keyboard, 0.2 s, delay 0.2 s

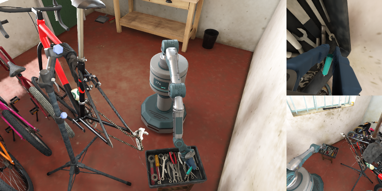R 379 1398 531, 52 70 -49, 51 -71 -48, 16. Camera 1845, 0 74 67, 100 1 0

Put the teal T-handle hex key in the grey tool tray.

> f5 x7
